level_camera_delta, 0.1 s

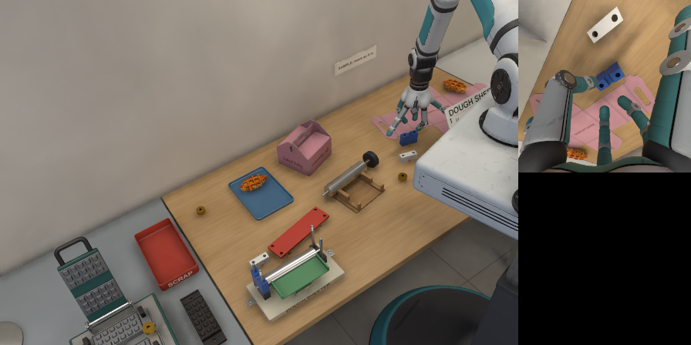R 411 997 1228, 0 100 0, -26 0 97, 44, tips 0 -30 146, 113 -37 129, 18 24 147, -18 24 147, -112 -37 129. Base. Camera 1846, -9 69 72, 99 13 0

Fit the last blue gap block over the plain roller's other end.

R499507500500500500501t500500500i500500500m500500500r500500500l500500500 B500500500
